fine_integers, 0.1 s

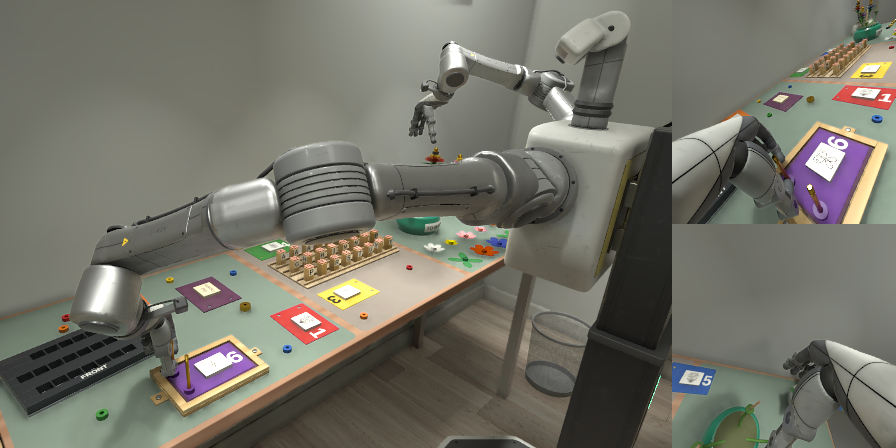R 602 -304 318, 0 0 -100, 87 -49 0, 104, tips 9 -10 133, 25 112 135, 7 113 135, -11 113 131. L 456 661 45, -11 -23 -97, -86 51 -2, 14, tips 16 -29 122, 18 -73 124, 7 -47 78, -11 -43 70. Base. Camera -181 966 569, 62 -70 -36, -73 -68 5
60211,-30374,31792,27048,15907,51,10370,876,-995,13308,2489,11223,13492,653,11267,13535,-1138,11307,13135,45649,66121,4540,14467,-25375,2058,1419,1620,-2934,12207,1791,-7285,12371,697,-4660,7829,-1077,-4335,6969,0,0,0

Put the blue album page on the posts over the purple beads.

60172,-30389,31810,27061,15915,71,10370,877,-993,13308,2491,11221,13493,655,11266,13535,-1140,11305,13136,45970,65264,8600,14521,-25345,2079,2839,1420,-1835,12311,1631,-8350,12479,697,-4670,7958,-1078,-4369,7100,-12,16,-1
